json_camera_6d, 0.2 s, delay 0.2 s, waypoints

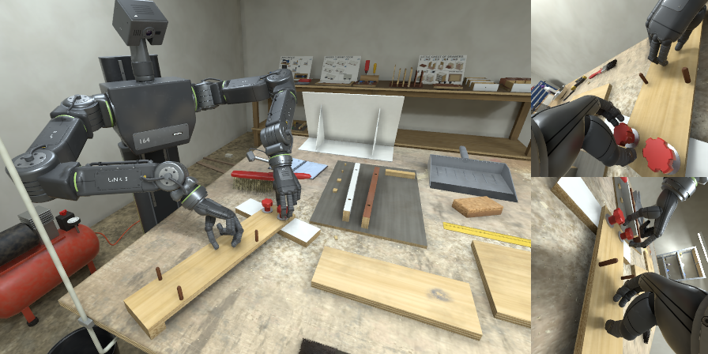R -97 159 653, 14 99 0, 98 -13 17, 28, tips 12 19 104, 20 60 105, 6 60 105, -8 34 56, -18 33 50. L 47 88 754, 2 89 46, -27 -44 86, 43, tips 12 -12 104, 20 -67 105, 5 -67 106, -8 -34 56, -18 -33 50. Base. Camera 476, -3 -89 -45
{"right": {"position": [-0.097, 0.159, 0.653], "rotation": [-0.171, 0.025, 0.985, 0.976, -0.134, 0.173], "gripper": 0.028, "thumb": [0.012, 0.019, 0.104], "index": [0.020, 0.060, 0.105], "middle": [0.006, 0.060, 0.105], "ring": [-0.008, 0.034, 0.056], "little": [-0.018, 0.033, 0.050]}, "left": {"position": [0.047, 0.088, 0.754], "rotation": [-0.963, 0.143, -0.227, -0.267, -0.441, 0.857], "gripper": 0.043, "thumb": [0.012, -0.012, 0.104], "index": [0.020, -0.067, 0.105], "middle": [0.005, -0.067, 0.106], "ring": [-0.008, -0.034, 0.056], "little": [-0.018, -0.033, 0.050]}, "base": [0.000, 0.000, 0.000]}

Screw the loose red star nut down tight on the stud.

{"right": {"position": [-0.098, 0.165, 0.655], "rotation": [-0.175, 0.017, 0.984, 0.978, -0.112, 0.176], "gripper": 0.030, "thumb": [0.012, 0.019, 0.104], "index": [0.023, 0.063, 0.106], "middle": [0.006, 0.059, 0.105], "ring": [-0.008, 0.034, 0.055], "little": [-0.018, 0.033, 0.050]}, "left": {"position": [0.048, 0.088, 0.751], "rotation": [-0.457, 0.412, -0.788, -0.889, -0.187, 0.418], "gripper": 0.044, "thumb": [0.013, -0.011, 0.104], "index": [0.020, -0.068, 0.105], "middle": [0.004, -0.067, 0.106], "ring": [-0.008, -0.034, 0.055], "little": [-0.018, -0.033, 0.050]}, "base": [0.000, 0.000, 0.000]}
